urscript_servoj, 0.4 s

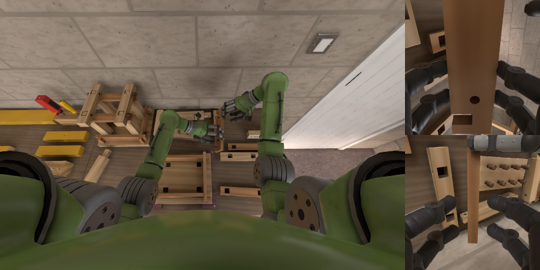R joints 8 -16 77 50 84 -138 -33, 509 -127 223, 6 50 -86, 2 86 51, 32, tips 19 -24 146, 18 24 147, -18 24 147, -18 -23 146. L joints -11 -36 85 35 87 -97 117, 419 -78 166, -4 -84 -54, -7 -54 84, 43, tips 18 29 146, 18 -30 146, -18 -30 146, -18 30 146. Torso joints 798. Base. Head 0 63. Camera 97 0 824, 45 0 -89, 0 -100 0
servoj([0.1341, -0.2838, 1.3357, 0.8661, 1.4720, -2.3999, -0.5785]) # right
rq_move(191) # right
set_thumb([0.019, -0.024, 0.146]) # right
set_index([0.018, 0.024, 0.147]) # right
set_middle([-0.018, 0.024, 0.147]) # right
set_ring([-0.018, -0.023, 0.146]) # right
servoj([-0.1834, -0.6227, 1.4905, 0.6112, 1.5215, -1.6916, 2.0336]) # left
rq_move(167) # left
set_thumb([0.018, 0.029, 0.146]) # left
set_index([0.018, -0.030, 0.146]) # left
set_middle([-0.018, -0.030, 0.146]) # left
set_ring([-0.018, 0.030, 0.146]) # left
set_torso([0.798])
set_base([0.000, 0.000, 0.0000])
set_head([-0.0001, 1.1000])

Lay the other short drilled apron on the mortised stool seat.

servoj([0.0973, -0.2580, 1.3612, 0.8006, 1.5012, -2.4472, -0.5336]) # right
rq_move(190) # right
set_index([0.018, 0.024, 0.146]) # right
set_middle([-0.018, 0.024, 0.146]) # right
set_ring([-0.018, -0.024, 0.146]) # right
servoj([-0.1594, -0.6453, 1.4990, 0.6163, 1.5484, -1.6537, 2.0647]) # left
rq_move(198) # left
set_thumb([0.018, 0.002, 0.135]) # left
set_index([0.018, 0.009, 0.129]) # left
set_middle([-0.018, 0.009, 0.129]) # left
set_ring([-0.018, -0.008, 0.130]) # left
